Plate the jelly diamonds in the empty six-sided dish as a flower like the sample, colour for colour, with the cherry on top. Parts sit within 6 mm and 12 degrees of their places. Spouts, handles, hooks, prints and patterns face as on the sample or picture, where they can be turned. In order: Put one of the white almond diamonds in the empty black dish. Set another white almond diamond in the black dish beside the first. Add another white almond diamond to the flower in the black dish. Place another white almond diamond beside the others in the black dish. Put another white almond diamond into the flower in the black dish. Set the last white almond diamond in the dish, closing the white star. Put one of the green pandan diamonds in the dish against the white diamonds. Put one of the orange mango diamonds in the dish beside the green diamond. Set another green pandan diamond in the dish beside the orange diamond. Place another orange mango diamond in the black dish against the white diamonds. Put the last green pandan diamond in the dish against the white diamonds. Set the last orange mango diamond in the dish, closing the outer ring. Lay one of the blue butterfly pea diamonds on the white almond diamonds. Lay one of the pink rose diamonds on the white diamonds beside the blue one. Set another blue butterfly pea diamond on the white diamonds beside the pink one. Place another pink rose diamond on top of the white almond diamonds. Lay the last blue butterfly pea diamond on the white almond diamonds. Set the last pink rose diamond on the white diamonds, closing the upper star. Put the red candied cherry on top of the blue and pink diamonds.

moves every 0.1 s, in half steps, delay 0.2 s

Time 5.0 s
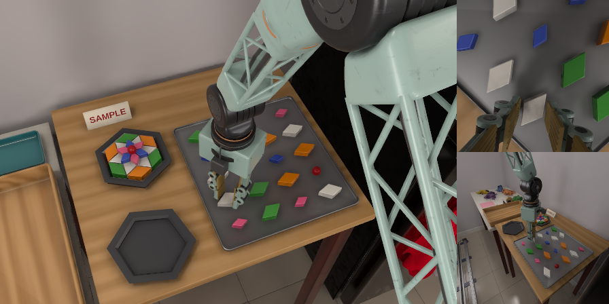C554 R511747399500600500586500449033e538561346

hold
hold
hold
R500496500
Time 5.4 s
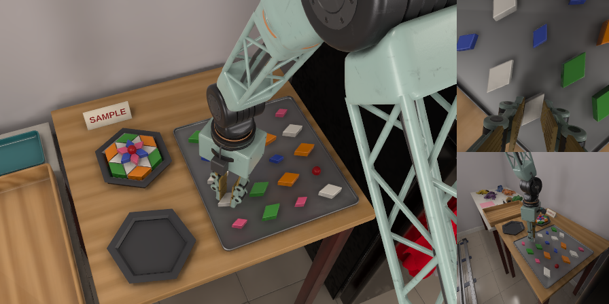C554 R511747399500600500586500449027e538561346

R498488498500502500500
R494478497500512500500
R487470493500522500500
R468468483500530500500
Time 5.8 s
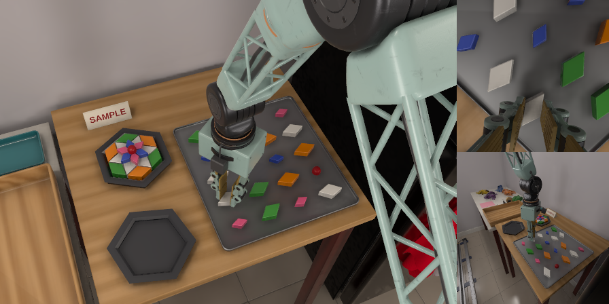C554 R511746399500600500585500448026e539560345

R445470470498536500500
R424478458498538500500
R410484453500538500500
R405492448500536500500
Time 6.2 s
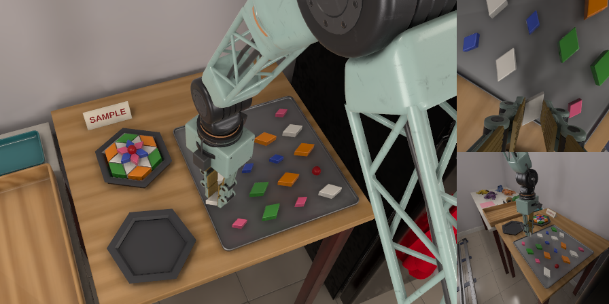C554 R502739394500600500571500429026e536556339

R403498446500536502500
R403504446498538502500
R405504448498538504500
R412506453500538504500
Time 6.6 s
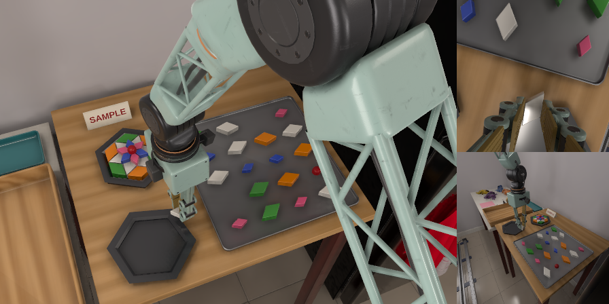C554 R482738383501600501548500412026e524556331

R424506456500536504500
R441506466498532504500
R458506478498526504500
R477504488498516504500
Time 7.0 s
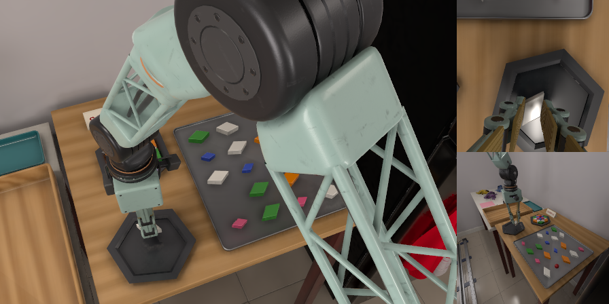C554 R464739373501600501523501403026e513558324

R488504495
R498502500500502502500
R500500500
hold
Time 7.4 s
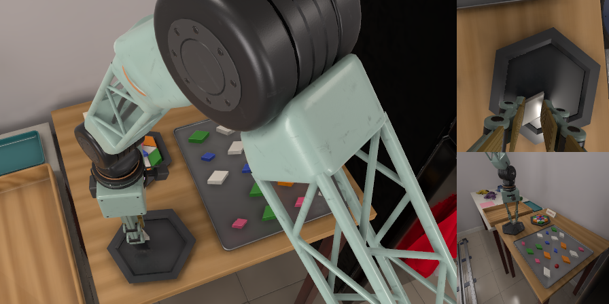C554 R460740371501600500513500401026e509560323

hold
R502508502
R502516504
R501524506
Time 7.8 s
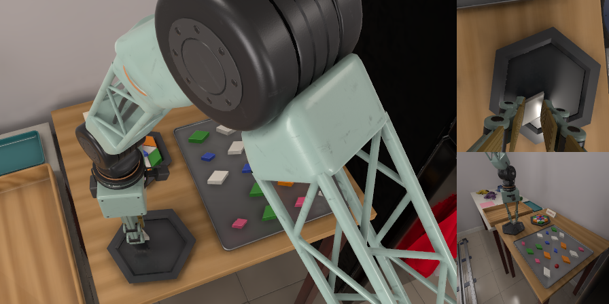C554 R460740371500600500512500401026e509559323

R502524502
R500522500
R500516500
R500508500
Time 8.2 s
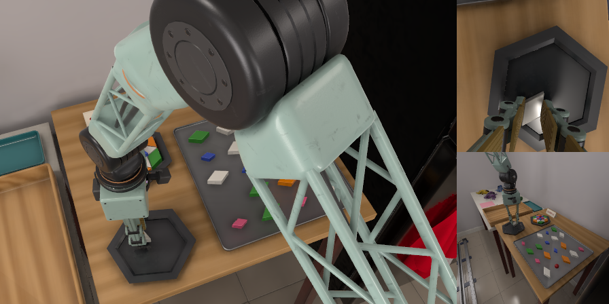C554 R460745372500600500512500401026e508562325

R500502500500500500514
hold
R500500500
hold
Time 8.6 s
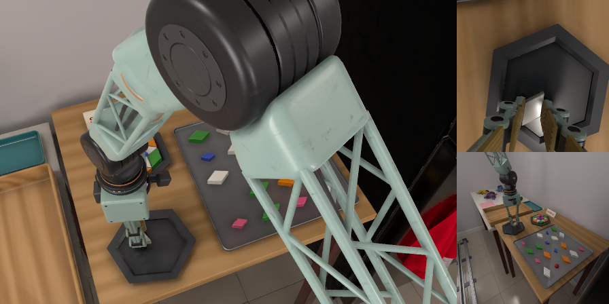C554 R460746372500600500512500401031e507563326

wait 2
R500496500
R500492500500498500500
R504484504500488500500
R511478511500478500500
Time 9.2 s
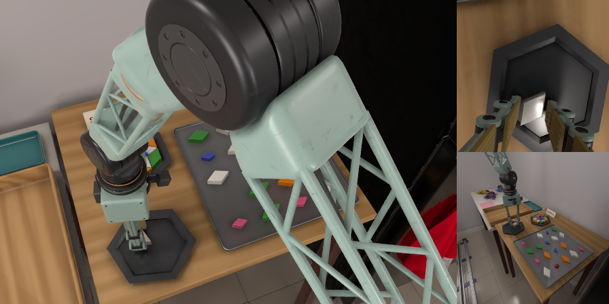C554 R460746372500600500512500401040e507563326

R529474527500470500500
R548476543500464500500
R564482561498460500500
R575488572498460500500
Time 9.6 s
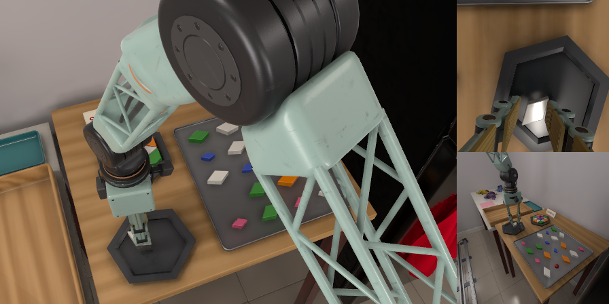C554 R463741374500600500527500404040e511561326

R580496579500462500500
R582500579502462500500
R580502579502462498500
R579504576502462498500
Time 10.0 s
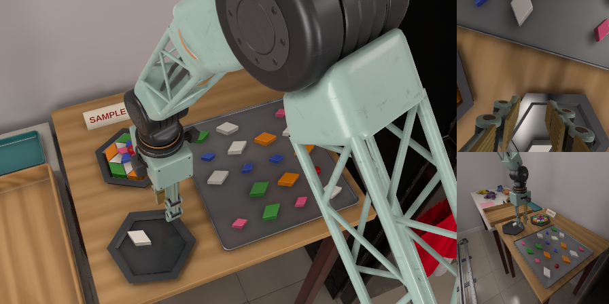C554 R478739389499600499554500416040e522560334

R573506570502462498500
R566508563502462498500
R549510549504466496500
R535510534504474496500
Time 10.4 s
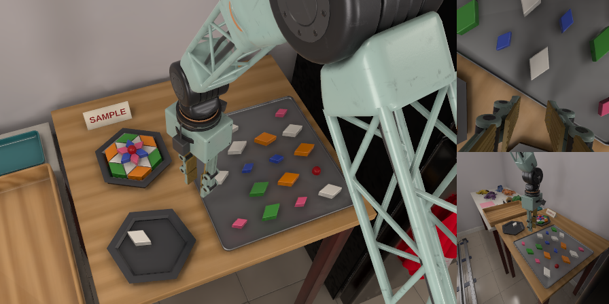C554 R495739405499600499575500434040e533562344

R518506520502484498500
R509502511502492498500
hold
hold
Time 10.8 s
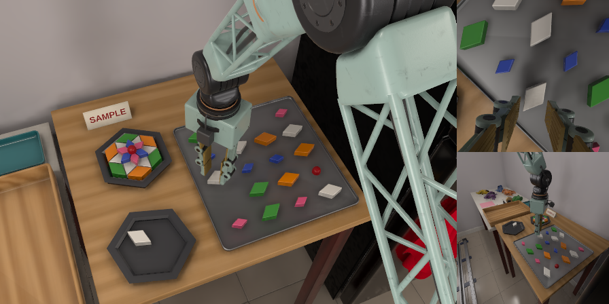C554 R503741413499600499587500451040e537564349

hold
R500510502500504500500
R500518502500506500500
R500524502
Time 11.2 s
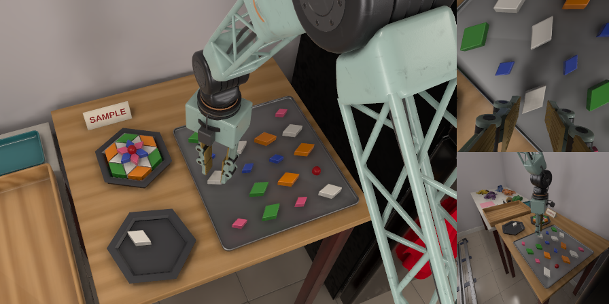C554 R504741414500600500588500452040e537564349

R500524500
R500520500
R500516500
hold
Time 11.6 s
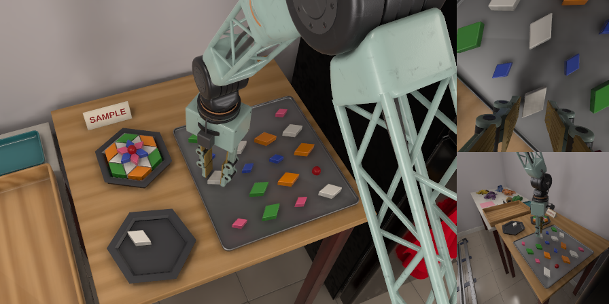C554 R504746414500600500586500449040e536567351

R500504500
hold
R500500500500502500485
R500500500
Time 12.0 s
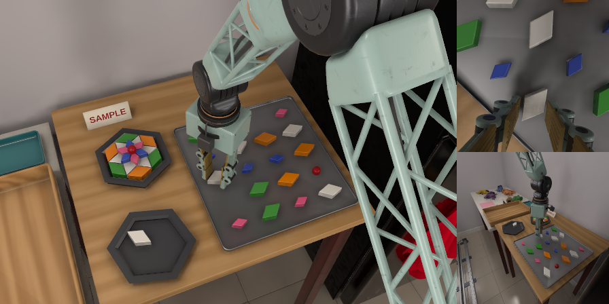C554 R504748414500600500586500449040e535568352

hold
hold
hold
hold
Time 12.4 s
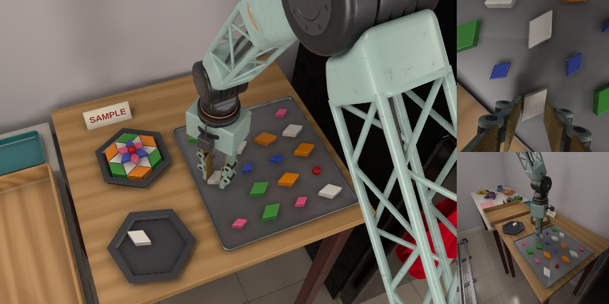C554 R504748414500600500586500449031e535568352

hold
hold
R500494500
R500488500
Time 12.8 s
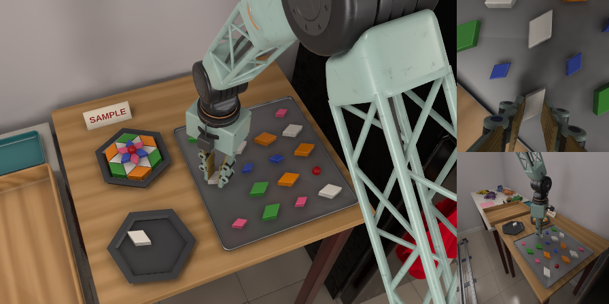C554 R504748414500600500586500449027e535568352

R496478496500498500500
R489472489500496500500
R475468471500496500500
R461470452500496498500
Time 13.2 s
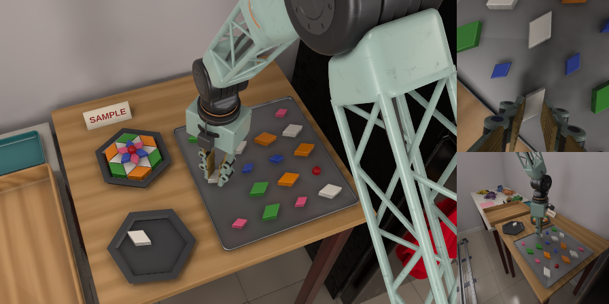C554 R503745413500600500586500449026e536566351

R446476434500496498500
R437482423500494500500
R434492419498494500500
R434498419498496500500
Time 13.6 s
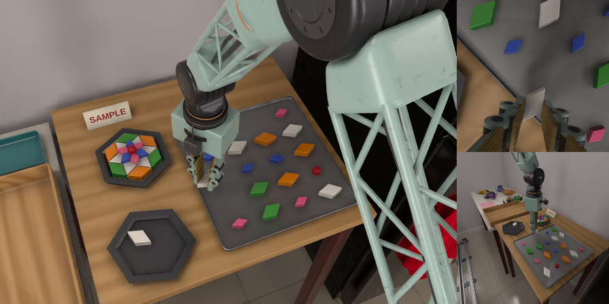C554 R495739404500600501588500452026e532561342

R432502419498496500500
R432502419498494502500
R432502419
R434504419496496502500
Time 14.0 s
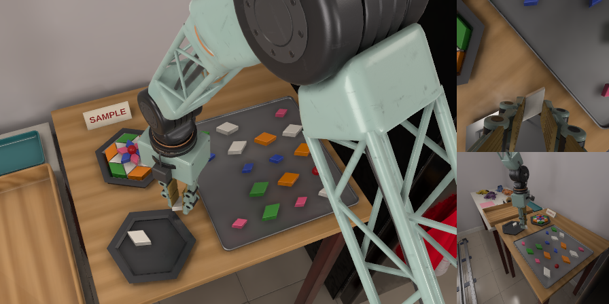C554 R481738387501600501589500455026e522557332

R439504425496494502500
R446506434498494502500
R459506450
R470506463496498502500
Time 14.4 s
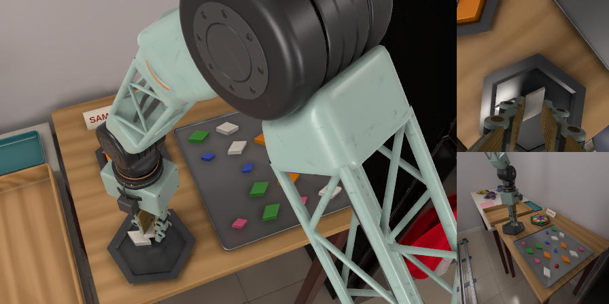C554 R467739370501600501591499459026e513557322

R484504480496498502500
R493502491
hold
hold
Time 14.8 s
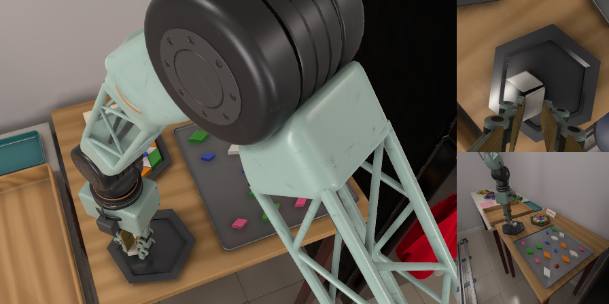C554 R460740361501600501592499461026e508557317

hold
R500508500500500502500
R498518500
R498524500
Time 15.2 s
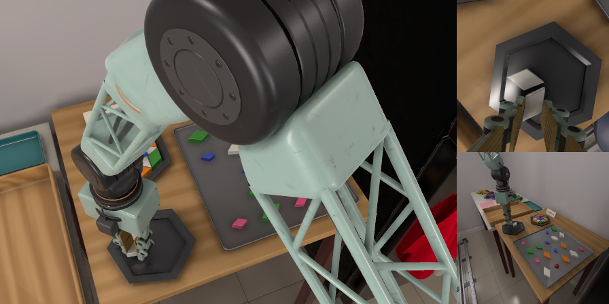C554 R460740361501600500592499461026e508557318

R500524500
R500520502
R500514504
R500508504
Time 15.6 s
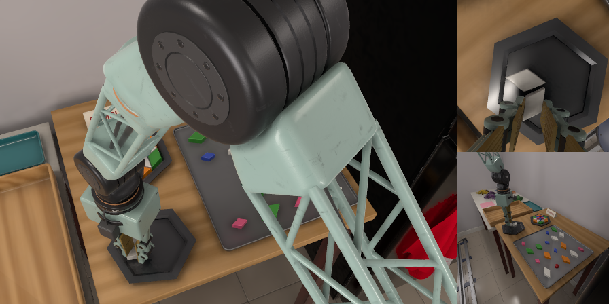C554 R460745361500600500592500461026e506560320

R500504502500500500514
hold
hold
hold
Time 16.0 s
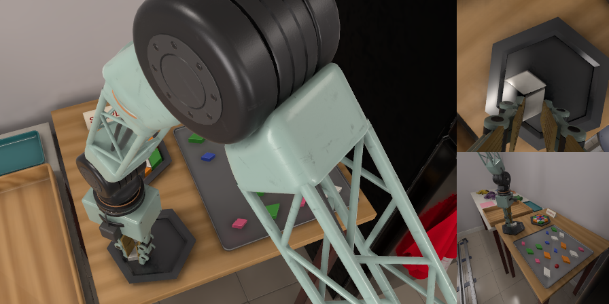C554 R460747361500600500592500461026e505561321

hold
hold
R500496500
R502490500
R504482504
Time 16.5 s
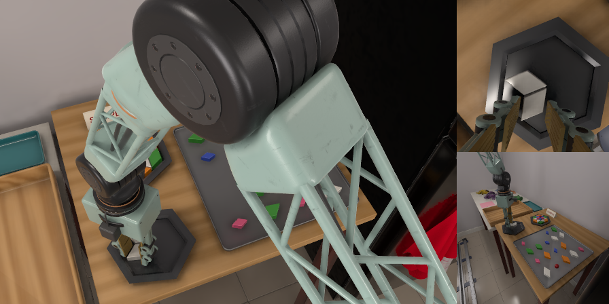C554 R460747361500600500592500461040e505561321

R509476513
R523472532
R539474552
R551480570500502500500
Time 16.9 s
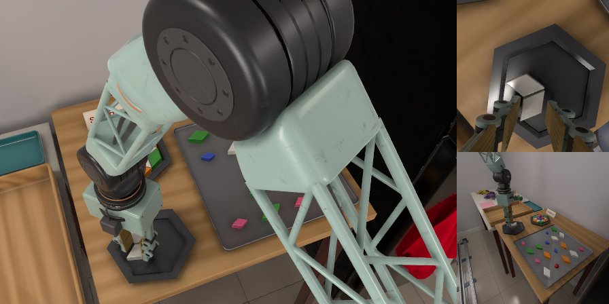C554 R461743363500600500592500461040e508559320

R560488583
R565494589
R567500589
R565502587502502498500
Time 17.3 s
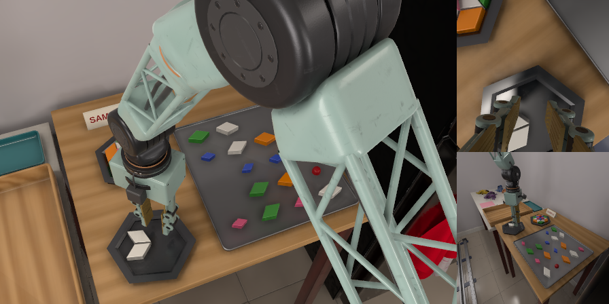C554 R473739379499600500592500460040e517557327

R565500589
R565500589
R565500589502502498500
R565502589
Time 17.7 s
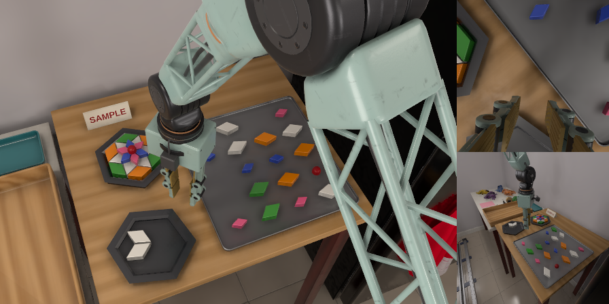C554 R487739398499600499591500459040e526560338

R565502589
R565502589
R563504589504502498500
R560508583
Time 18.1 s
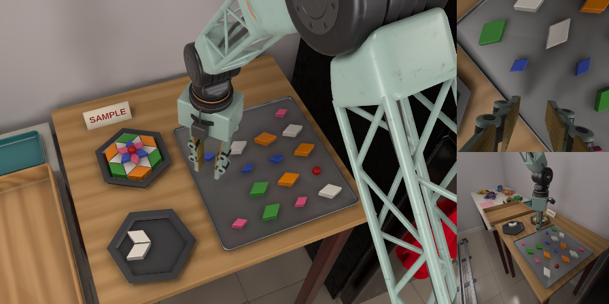C554 R501739417499600498591500458040e536564348

R553508572
R541508554
R528510539504502498500
R514506522
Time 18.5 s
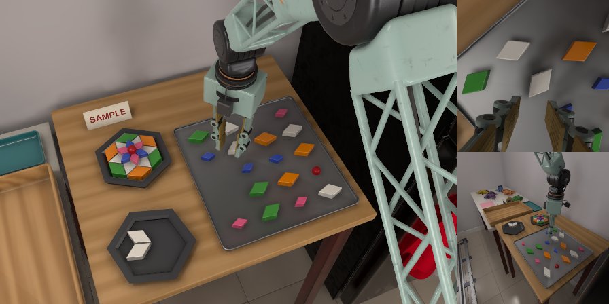C554 R513740434499600499591500458040e544570358

R507502509
hold
R500500500
hold
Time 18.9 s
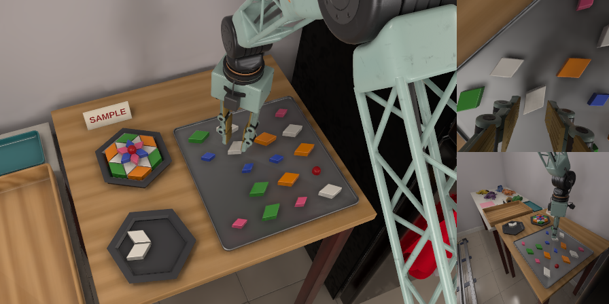C554 R516741438499600500590501457040e546572361

hold
R500508500
R500518498500498500500
R500524498
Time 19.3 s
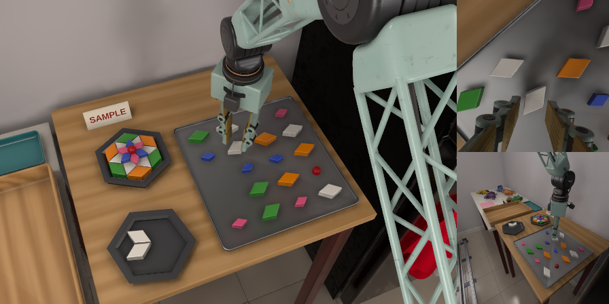C554 R516741438500600500590500457040e546572361

R500524500
R500518500
R500514500
R500506500
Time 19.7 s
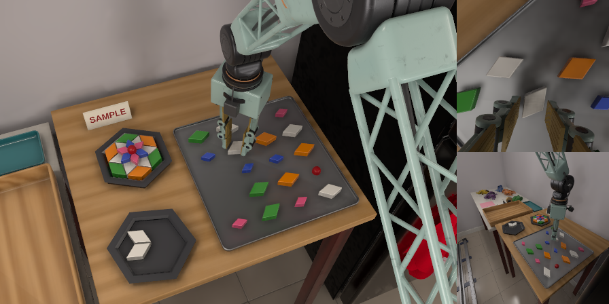C554 R516746438500600500591500458040e545574363

R500504502
R500502500
R500500500500500500484
hold
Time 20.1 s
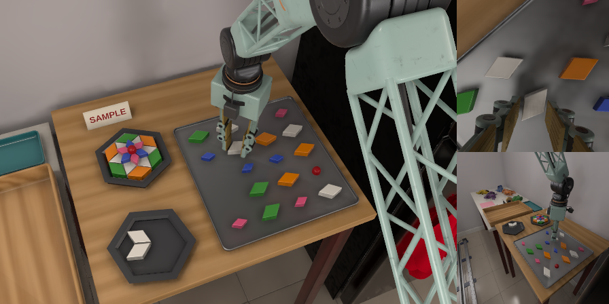C554 R516748438500600500591500458040e545575364

hold
hold
hold
hold
hold
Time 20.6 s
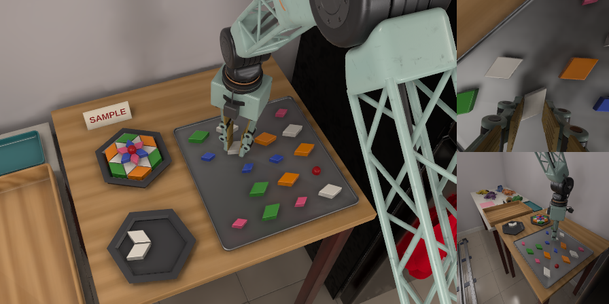C554 R516748438500600500591500458029e545576364

hold
R500496500
R500488498500498500500
R497478494500490500500
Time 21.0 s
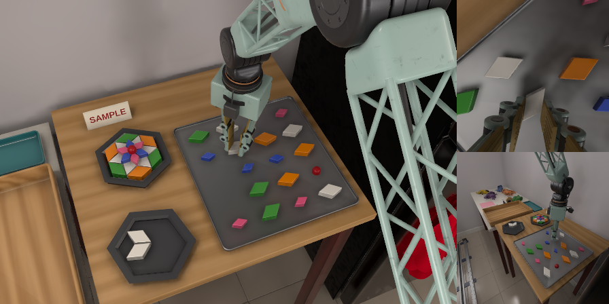C554 R516748438500600500591500458026e545576364

R491470487500482500500
R481468468500476498500
R469470447500472498500
R457476427498470500500
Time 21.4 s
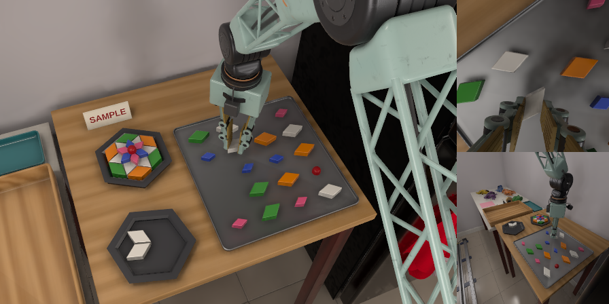C554 R515743436500600500594501466025e545573361

R450484415498470500500
R447492410498470500500
R445496406498470500500
R447500408498468500500
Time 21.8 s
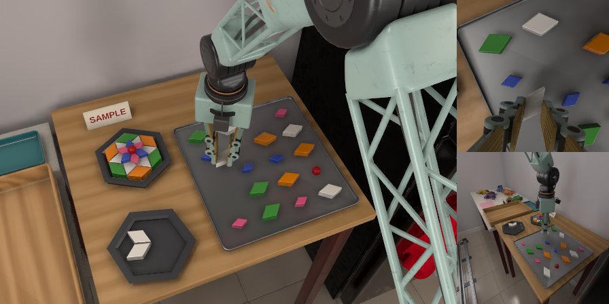C554 R506738420500600501599500488025e540565351

R447502408496468500500
R445500408496470500500
R445500408496470502500
R447500406496470502500
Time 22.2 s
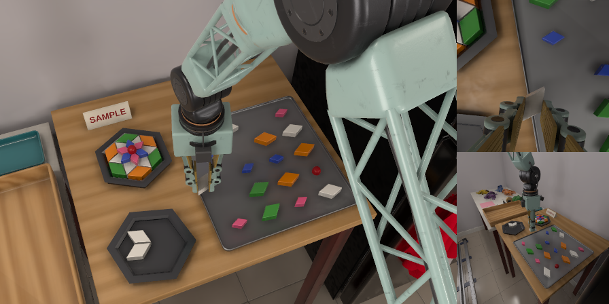C554 R494738400501600501599499511025e532559340

R447502408496470502500
R447502408496470502500
R447502410498470502500
R452504417496470500500
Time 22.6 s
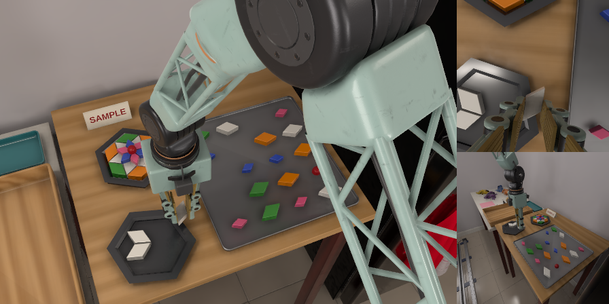C554 R483738380501600501594499534025e524555330

R457506425496470500500
R465508444496474502500
R476506459498480502500
R486504478498488502500
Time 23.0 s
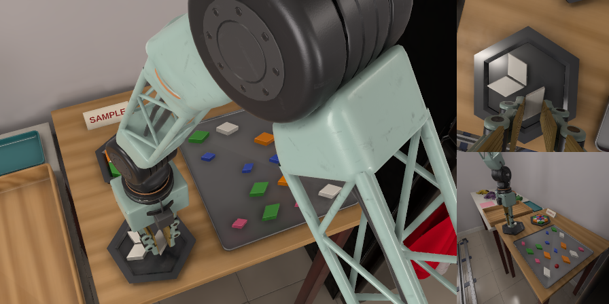C554 R473739363501600501584498554025e516553320

R495502489
R498500498496498502500
hold
hold
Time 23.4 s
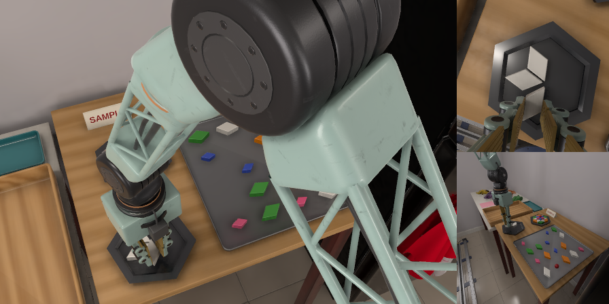C554 R470740358501600501580499560025e513553317

hold
R500508498
R500516496
R500522498
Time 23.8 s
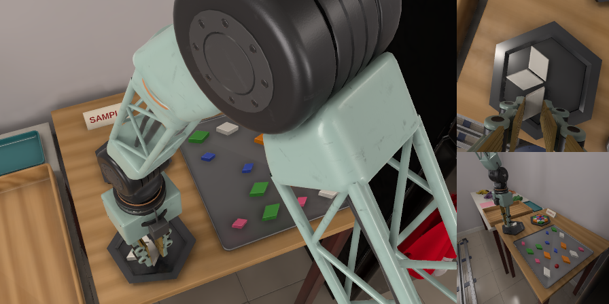C554 R470740358500600500580500560025e513554317

R500522500
R498520502
R496514502
R498506500
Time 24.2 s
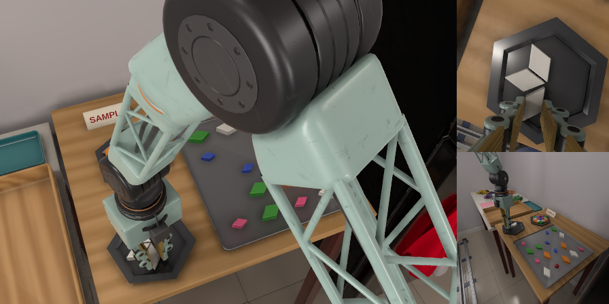C554 R470745358500600500580500560025e511556319

R500502500502500500514
R500502500
hold
hold
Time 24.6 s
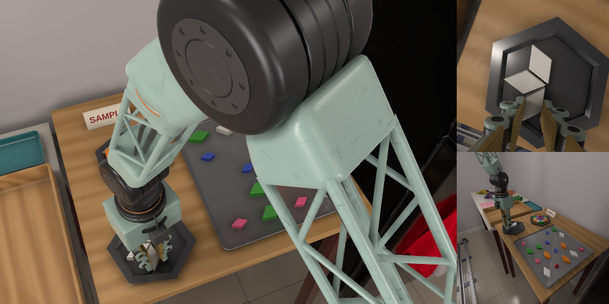C554 R470746358500600500580500560030e510557320

hold
hold
R500494500
R500490500500502500500
R502482504500512500500
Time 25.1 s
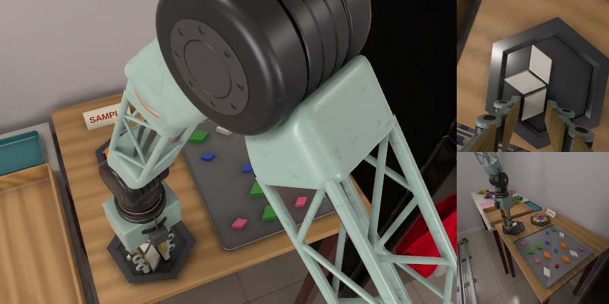C554 R470746358500600500580500560040e510557320

R505478513498522500500
R515474534498530500500
R525478555500534500500
R533484574500536500500
